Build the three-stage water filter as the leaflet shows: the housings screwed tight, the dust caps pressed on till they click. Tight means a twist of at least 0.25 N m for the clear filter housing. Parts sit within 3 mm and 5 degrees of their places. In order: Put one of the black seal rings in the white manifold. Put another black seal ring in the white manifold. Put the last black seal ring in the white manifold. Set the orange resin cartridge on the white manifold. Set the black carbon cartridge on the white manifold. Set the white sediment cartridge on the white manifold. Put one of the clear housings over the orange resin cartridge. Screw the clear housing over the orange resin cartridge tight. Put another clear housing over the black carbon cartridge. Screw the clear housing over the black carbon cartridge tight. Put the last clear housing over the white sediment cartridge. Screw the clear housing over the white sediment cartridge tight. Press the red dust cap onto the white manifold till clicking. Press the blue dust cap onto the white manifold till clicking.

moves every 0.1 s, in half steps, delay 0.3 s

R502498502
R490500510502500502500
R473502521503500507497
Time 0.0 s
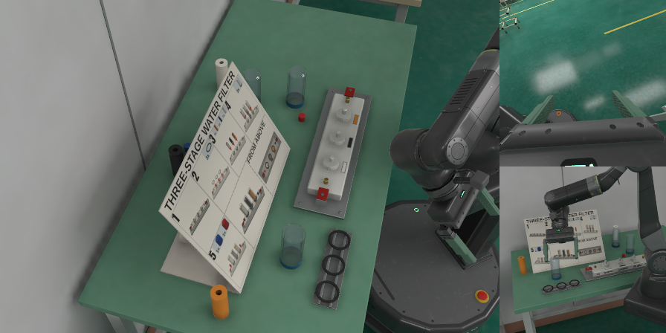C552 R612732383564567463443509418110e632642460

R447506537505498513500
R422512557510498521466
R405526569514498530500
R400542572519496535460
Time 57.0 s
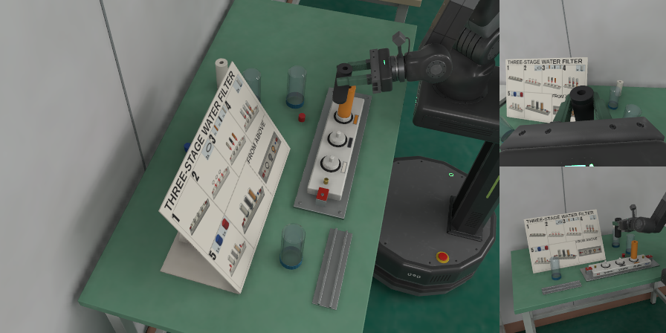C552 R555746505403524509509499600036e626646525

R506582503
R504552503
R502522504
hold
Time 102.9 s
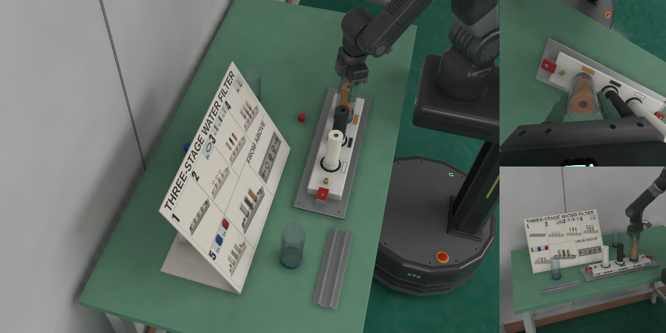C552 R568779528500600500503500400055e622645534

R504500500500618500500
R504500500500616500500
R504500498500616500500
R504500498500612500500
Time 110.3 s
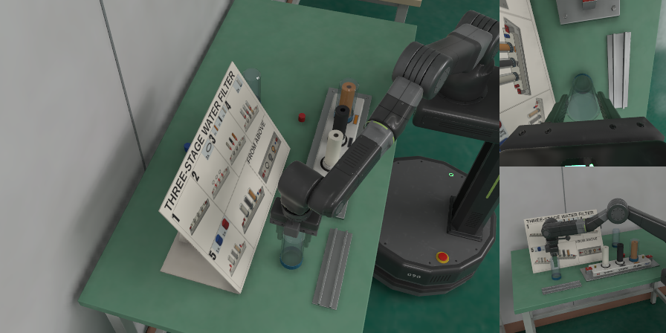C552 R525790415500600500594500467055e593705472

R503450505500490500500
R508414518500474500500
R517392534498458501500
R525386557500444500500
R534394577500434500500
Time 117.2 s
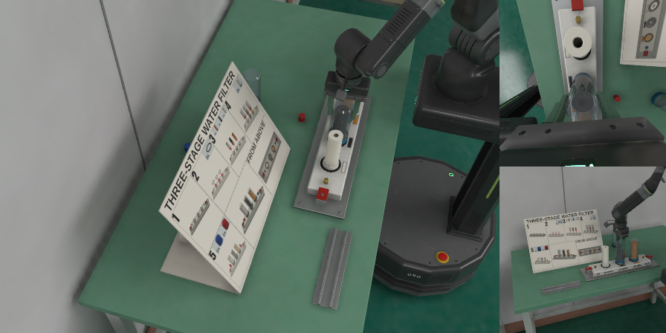C552 R562777506500600500411500545055e619648524

hold
hold
R501498502
hold
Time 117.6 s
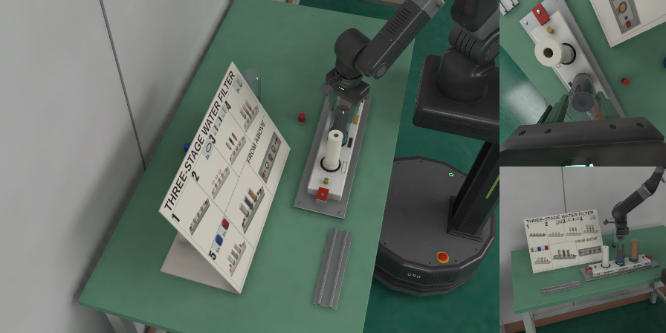C552 R562777506500600500427500568055e619648524

hold
hold
R503498501500500500512
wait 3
R501500502500490500500
R502502504500464500500
R504504503500436500500
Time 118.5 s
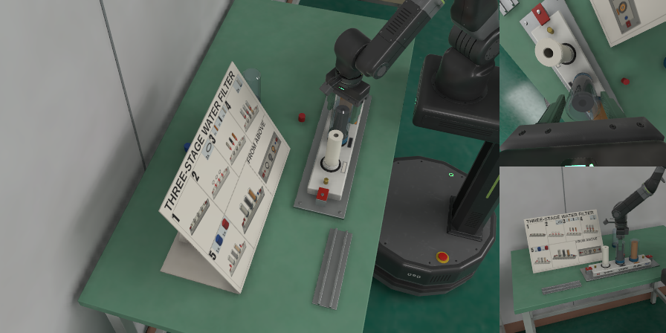C552 R562777506500600500427500568067e619648524

R504502503500412500500
R501500502500396500500
R501498502500390500500
R501498502500390500500
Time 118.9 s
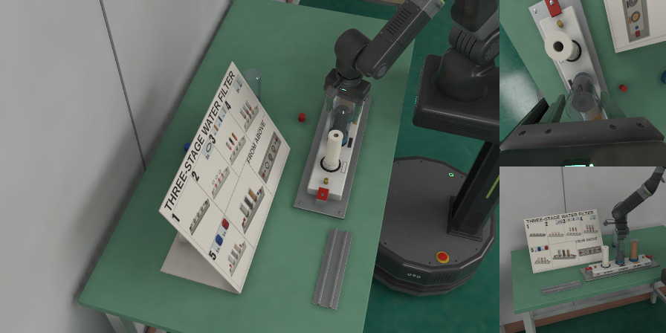C552 R562778506500600500408500540067e619648524

R501500502500390500500
R501500502500388500500
R503500501500388500500
R503498501499390498500
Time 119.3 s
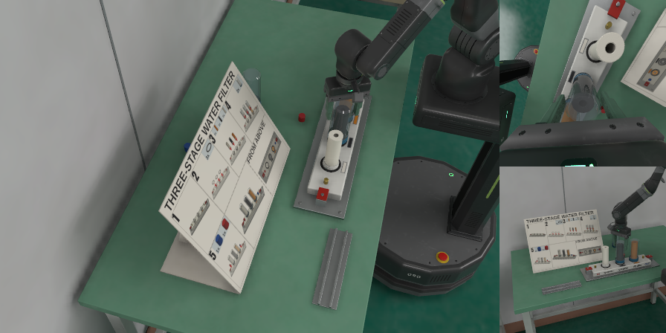C552 R562777506500600500408500461067e619648524

R501498502499390498500
R501498502500390500500
R501500502500390500500
R501500502500388500500
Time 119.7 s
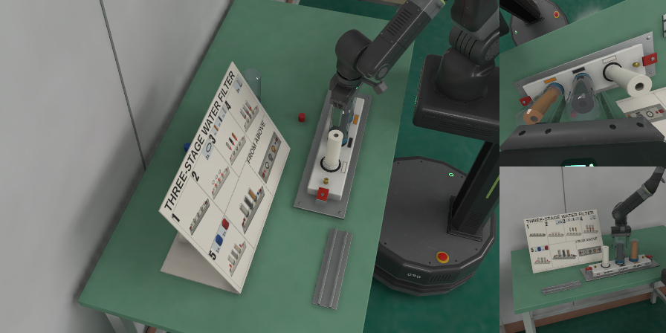C552 R562778506500600500466500406067e619648524

R502498504500388500500
R504498503500390500500
R503498501500390500500
R501500502500388500500
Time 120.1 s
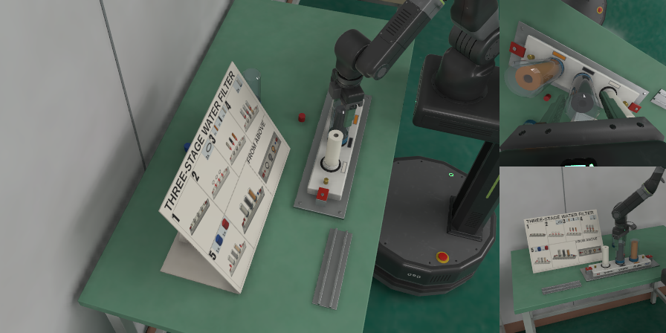C552 R562778506500600500546500411067e619648524

R501500502500388500500
R501500502500390500500
R501498502500390500500
R501498502500396500500
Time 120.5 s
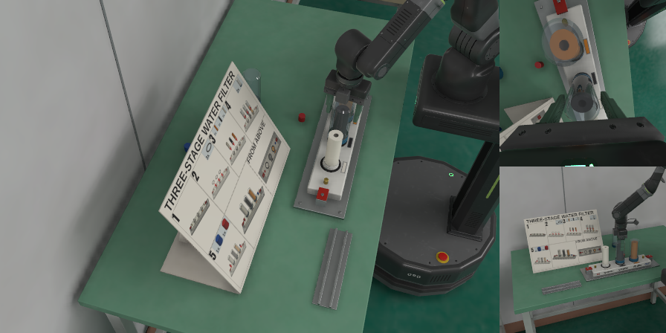C552 R562778506500600500597500474067e619648524

R501498502500412500500
R501498502500438500460
R501500502500470500460
R501500502500492500460
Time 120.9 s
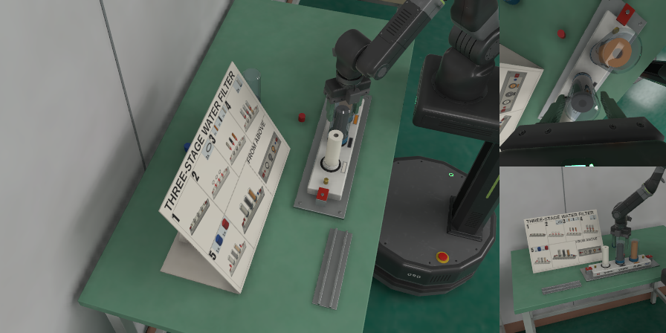C552 R562778506500600500587500549067e619648524

hold
R503498501498500501460
R503498501498500501490
R503498501498510501490
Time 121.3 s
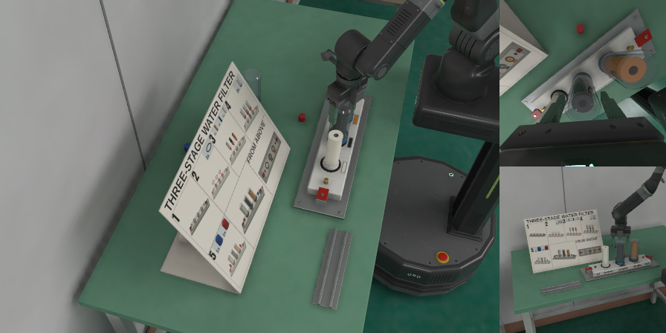C552 R562778506500600501575499566056e619648524

R503498501498536501490
R503498501498564501500
R503498501498590501500
R503498501498604501500
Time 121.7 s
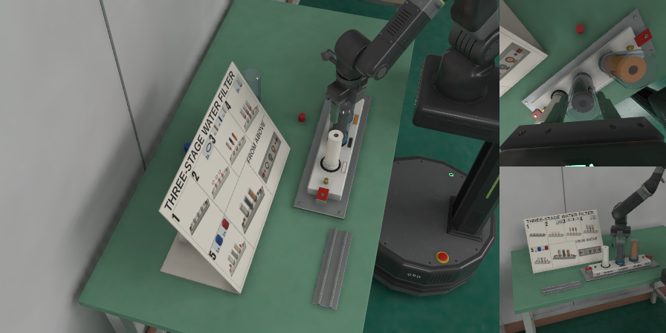C552 R562778506500600501579499562056e619648524

R504498503498610501500
R504498503498612501500
R504498503500612500500
R504498503500612500500
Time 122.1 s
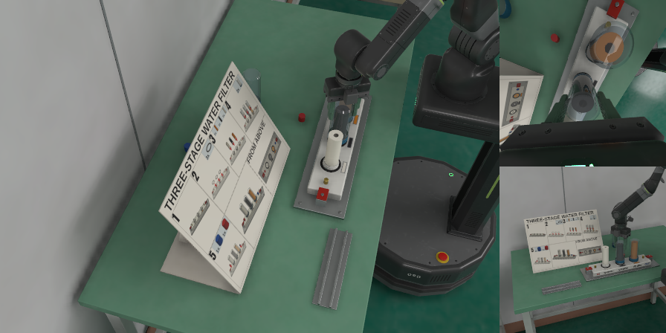C552 R562778506500600500600500499055e619648524

R504498503501612502500
R504498503501612502500
R504498503501612502500
R504498503501612502500
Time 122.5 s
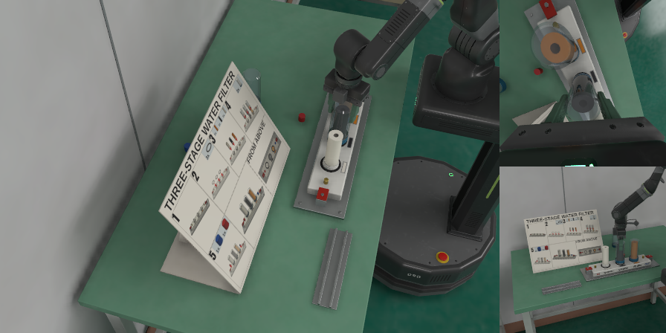C552 R562778506501600500567499426055e619648524

R504498503501612502500
R505498502500612500500
R505498502500612500500
R505498502502612499500
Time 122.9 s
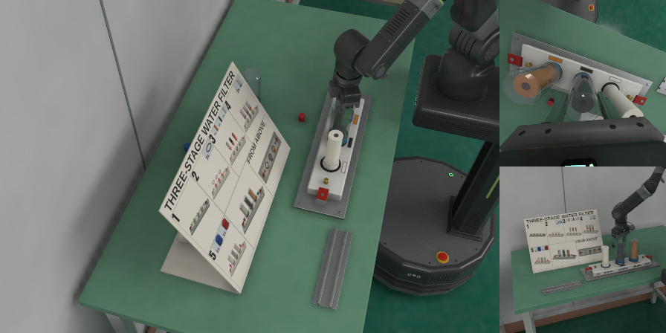C552 R562778506500600499491499400055e619648524

R504498500502612499500
R504498500502612499500
R504498500502610499500
R504498500502610499500
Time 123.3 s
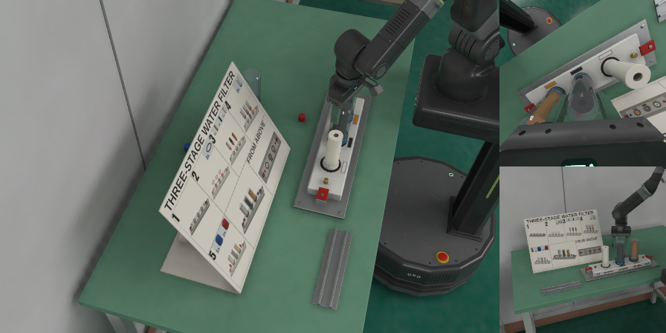C552 R562778506500600499415499447055e619648524

R504498500502612499500
R503498501502606499500
R503498501499588498500
R503498501499564498500
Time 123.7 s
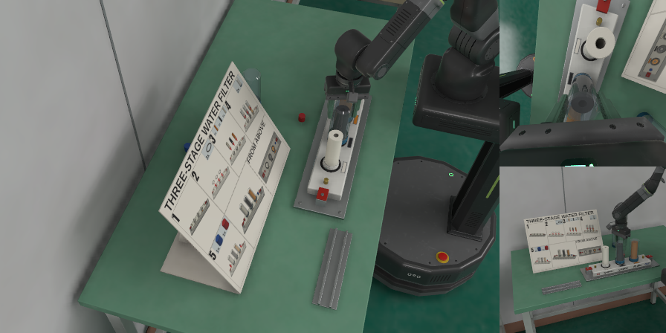C552 R562778506499600500401499516055e619648524

R503498501499532498500
hold
hold
R503498501499500498511
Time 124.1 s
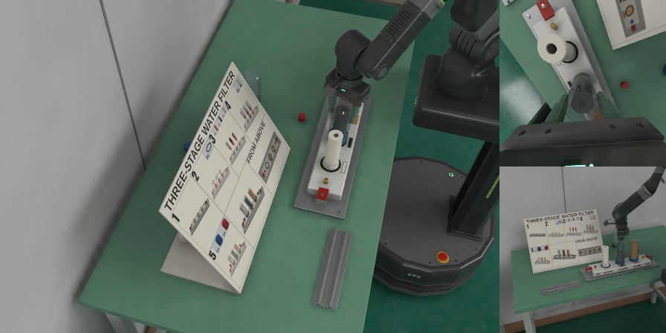C552 R562778506499600500426499567055e619648524

hold
hold
hold
R503500501500498500500
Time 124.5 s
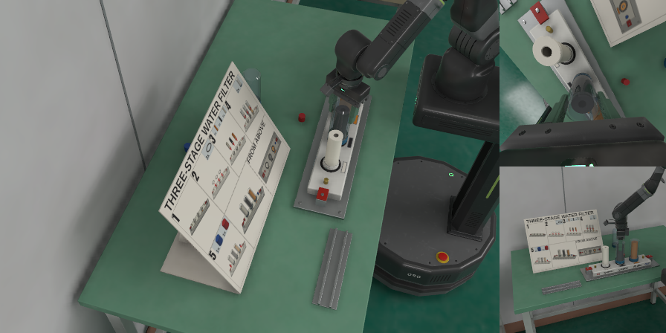C552 R562778506499600500426500568066e619648524

R503500501500478500500
R501498502500450500500
R501498502500422500500
R501498502500402500500
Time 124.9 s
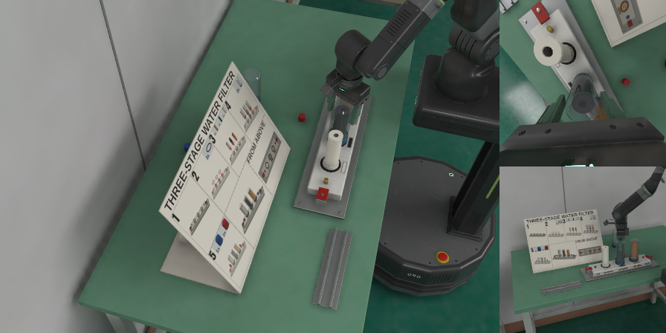C552 R562778506500600500422500563066e619648524

R501500502500392500500
R501500502500390500500
R503498501500390500500
R503498501500390500500
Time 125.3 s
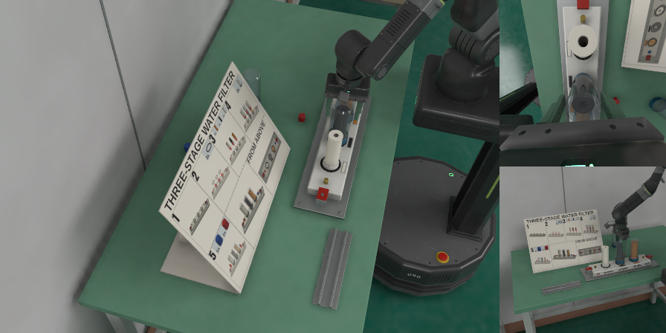C552 R562778506500600500400500500066e619648524

R502498504500388500500
R502500504500388500500
R501500502500390500500
R501498502500390500500
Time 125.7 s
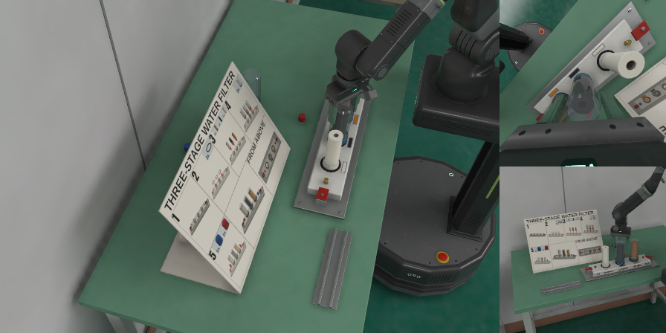C552 R562778506500600500432500427066e619648524

R501498502500390500500
R501498502500390500500
R503500501500388500500
R503500501500388500500
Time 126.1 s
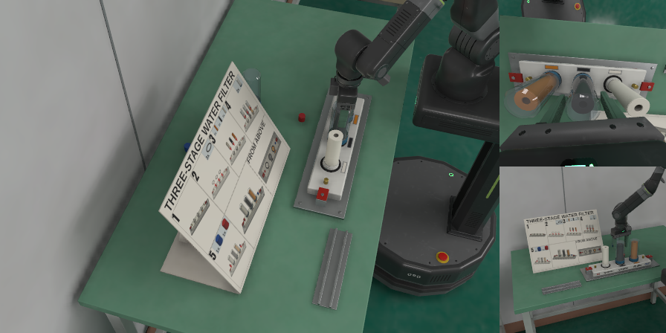C552 R562778506500600500507500400066e619648524

R501498502500390500500
R501498502500390500500
R501498502500388500500
R501500502500388500500
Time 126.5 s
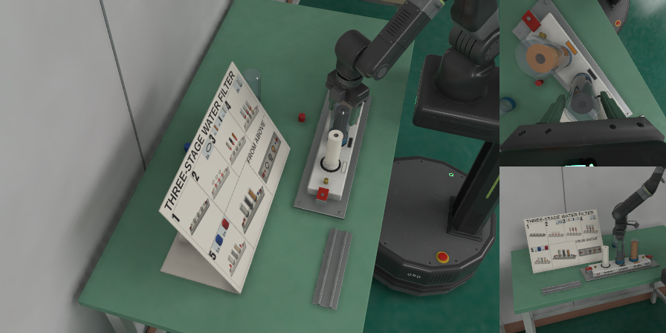C552 R562778506500600500578500437066e619648524

R501500502500390500500
R501498502500392500500
R503498501500404500500
R503498501500422500460
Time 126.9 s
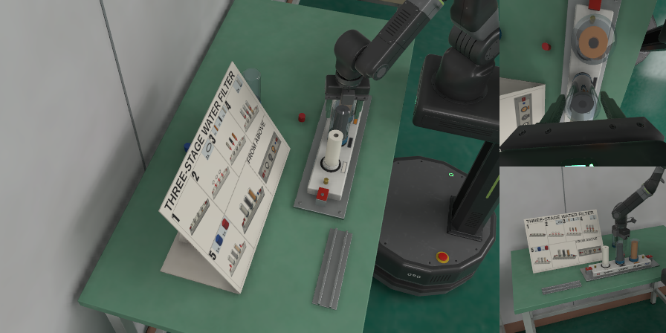C552 R562778506500600500599500515066e618649524

R502500504500454500460
R501500502498482501460
R501498502
R502498504500500500490
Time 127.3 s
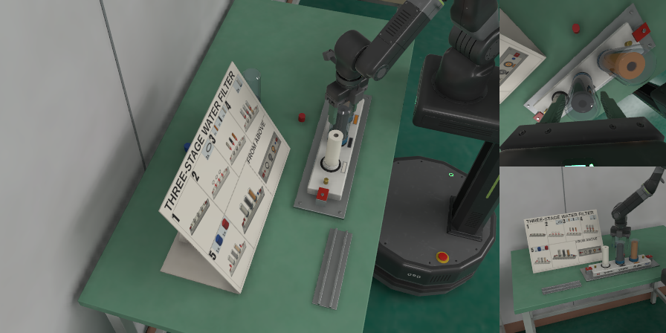C552 R562778506501600500576499565066e618649524

R502498504500500500490
R502498504500502500490
R503498501500522500500
R503498501500550500500
R504498503500578500500
R502498504500598500500
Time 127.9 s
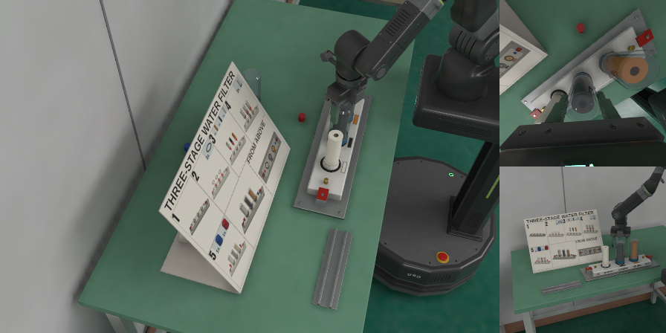C552 R562778506500600500576500565055e618649524

R504498503500608500500
R504498503500612500500
R504498503500612500500
R504498503500612500500
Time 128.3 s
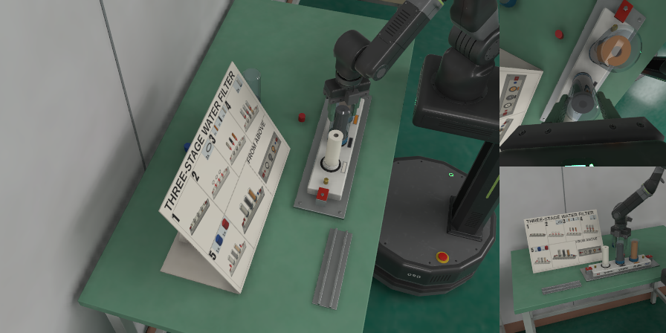C552 R562778506500600500600500510055e618649524

R504498503500612500500
R504498503500610500500
R504498503500610500500
R505498502500612500500
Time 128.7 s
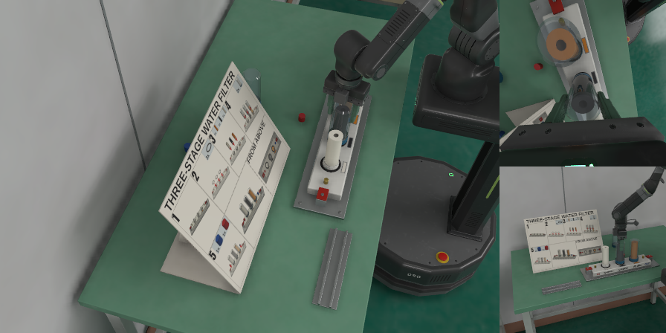C552 R562778506500600500575500433055e618649524

R505498502500612500500
R505498502500610500500
R505498502500610500500
R505498502500612500500
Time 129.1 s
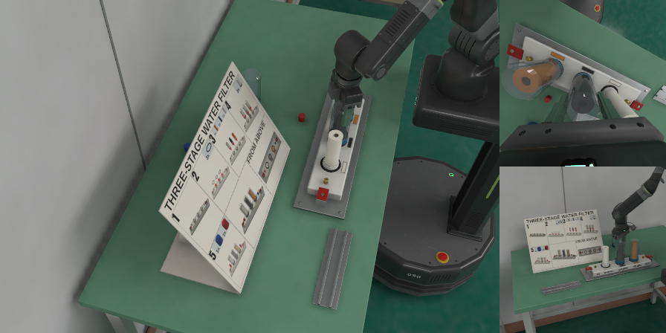C552 R562779506500600500502500400055e618649524

R504498500500612500500
R504498500500612500500
R504498500500612500500
R504498500500610500500
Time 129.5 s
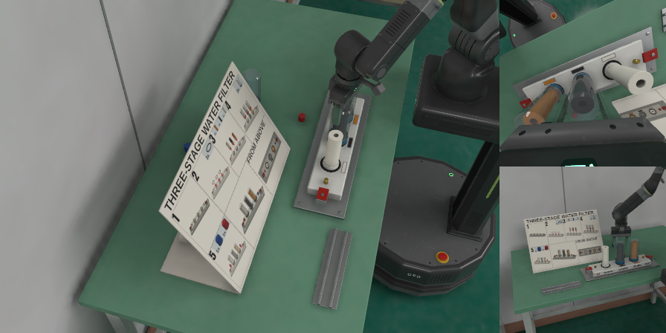C552 R562779506500600500428500431055e618649524

R504498500500610500500
R504498500500610500500
R503498501500596500500
R503498501500578500500
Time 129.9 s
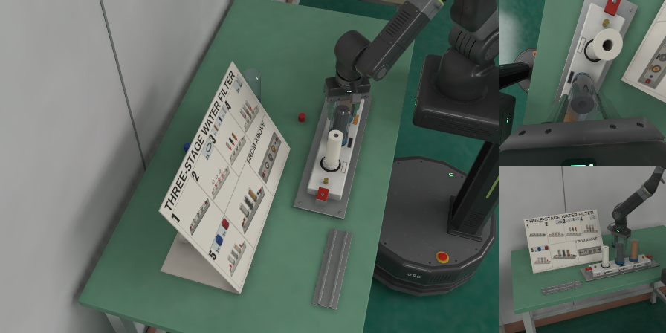C552 R562779506500600500400500505055e618649524

R503498501500548500500
hold
hold
R503498501500500500512
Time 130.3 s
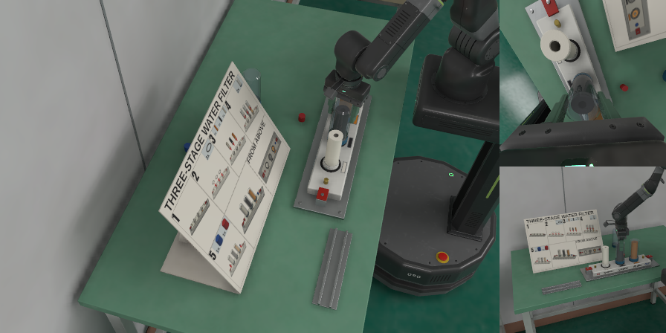C552 R562779506500600500424500565055e618649524

hold
hold
hold
R501498502500498500500
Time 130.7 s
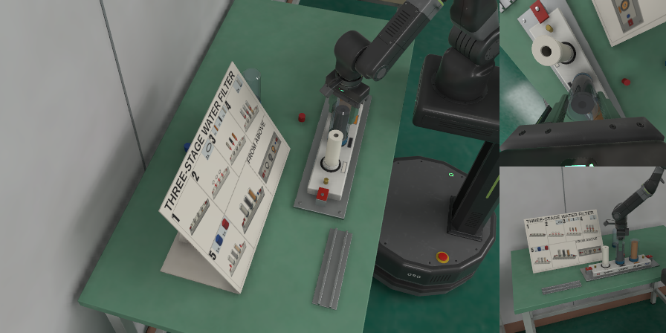C552 R562779506500600500426500567063e618649524

R501498502500478500500
R501498502500450500500
R503500501500422500500
R501500502498402501500
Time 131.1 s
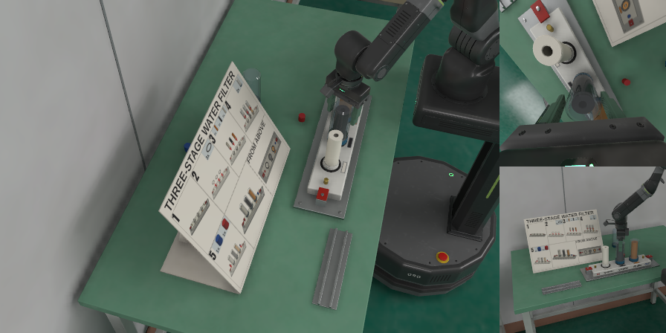C552 R562779506500600500419500558067e618649524

R501498502498392501500
R501498502500390500500
R503498501500390500500
R501500502500390500500
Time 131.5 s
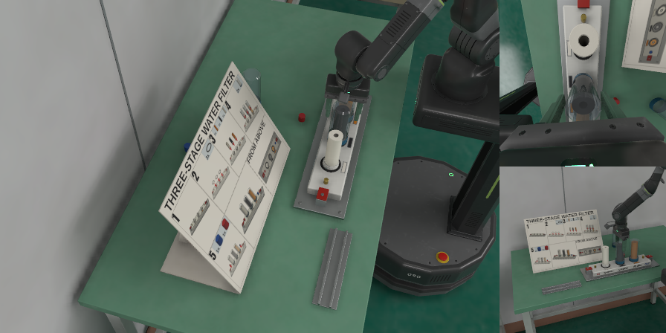C552 R562779506500600500400500500067e618649524

R501500502500390500500
R501500502500390500500
R501498502500388500500
R501498502500388500500
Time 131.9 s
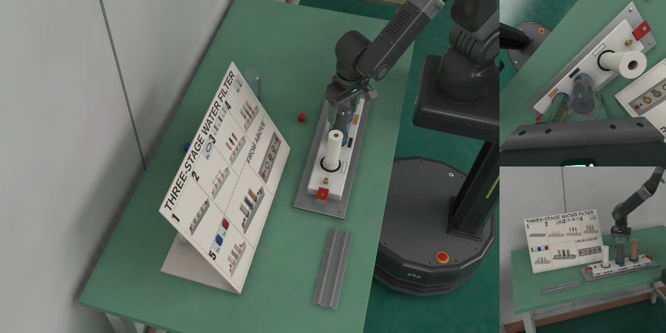C552 R562779506500600500440500420067e618649524

R501498502500390500500
R503498501500390500500
R503498501500390500500
R501500502500390500500
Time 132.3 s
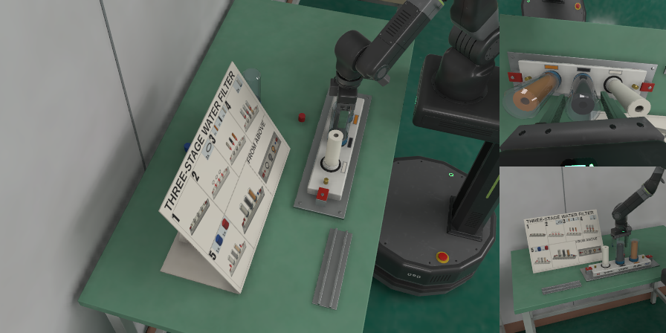C552 R562779506500600500507500400067e618649524

R501500502500390500500
R501498502500388500500
R501498502500388500500
R501498502500390500500
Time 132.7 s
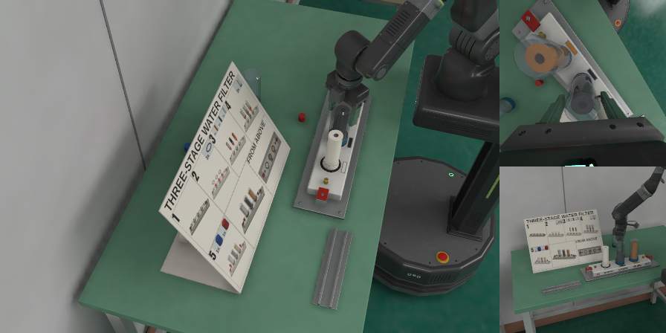C552 R562779506500600500578500437067e618649524

R503500501500390500500
R503500501500390500500
R502500504500404500500
R502498504500424500460
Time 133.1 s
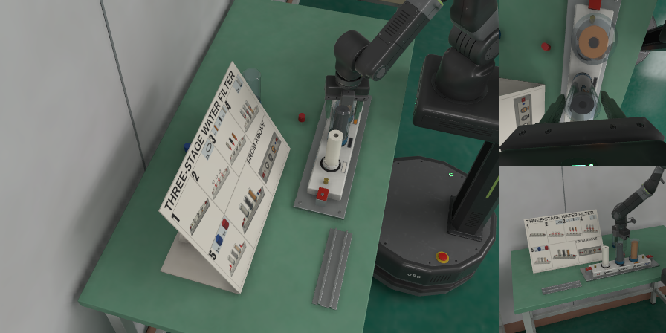C552 R562779506501600500599499515067e618649524

R501498502498454501460
R501498502498482501460
hold
R503498501500500500460
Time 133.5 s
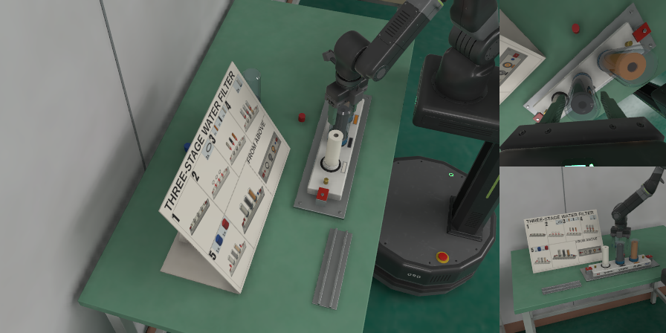C552 R562779506500600500576500565067e618649524

R503498501500500500490
R503498501500502500490
R504498503500524500490
R504498503500552500500
R504500503500582500500
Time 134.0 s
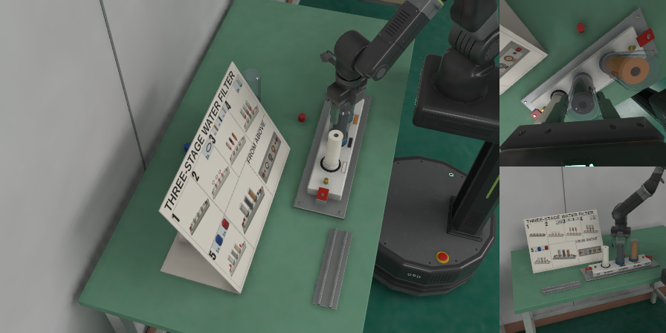C552 R562779506500600500575500567054e618649524

R504500503500604500500
R504500503500614500500
R504500503502616499500
R504500503500618500500
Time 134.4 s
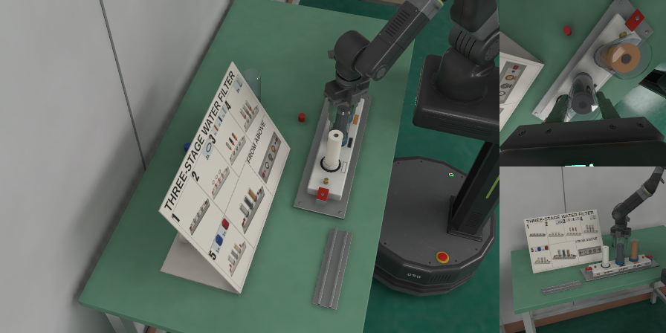C552 R562779506500600500596500527054e618649524

R504500503500618500500
R504500503500616500500
R504500503500616500500
R504500503500618500500
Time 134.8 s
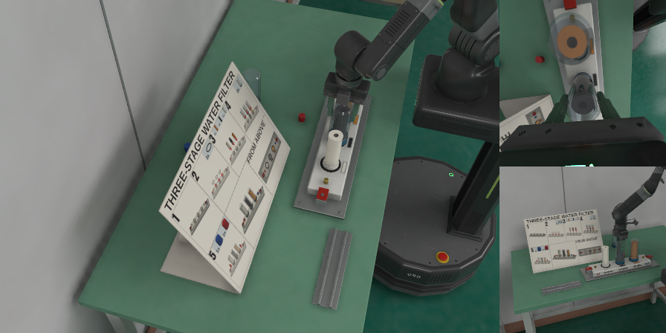C552 R562779506500600500584500445054e618649524

R505500502500618500500
R505500502500618500500
R505500502500618500500
R504500500500616500500
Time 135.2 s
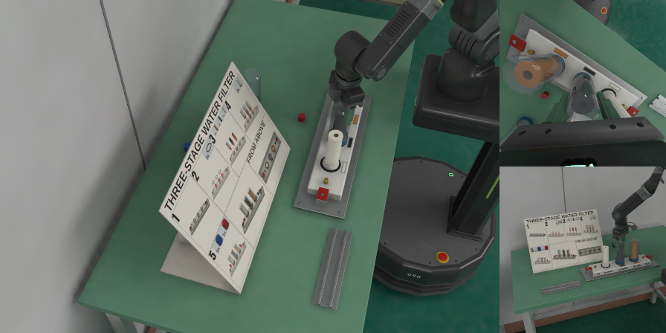C552 R562779506500600500513500401054e618649524

R504500500500616500500
R504500500500618500500
R504500500500616500500
R503500501500600500500
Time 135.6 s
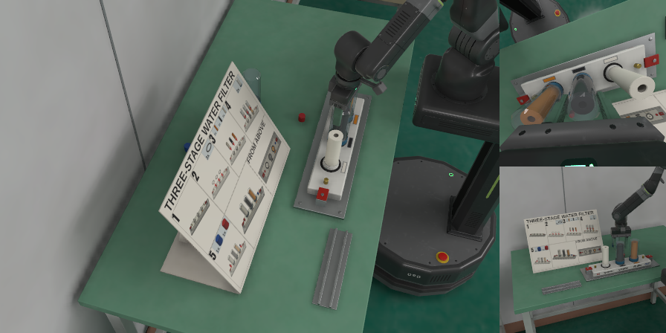C552 R562779506500600500433500425054e618649523

R503498501500580500500
R503498501500560500500
R503498501500546500500
R503498501500528500500
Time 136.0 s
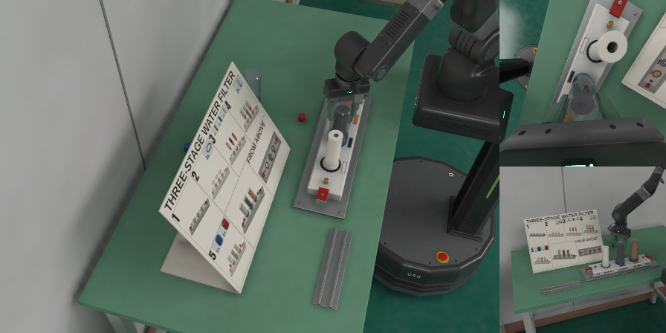C552 R562779506500600500400500494054e618649523

hold
hold
R503498501498506501513
hold
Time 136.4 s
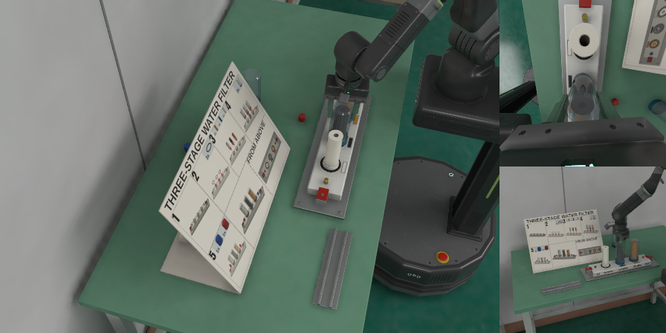C552 R562779506500600500402500519054e618649523

hold
hold
hold
hold
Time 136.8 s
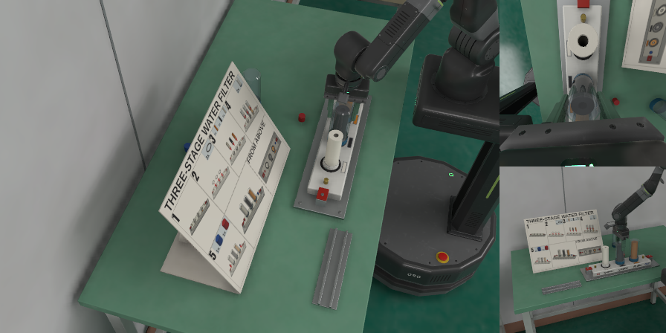C552 R562779506500600500402500520054e618649523

hold
R501484502
R501466502
R501446502499498503500
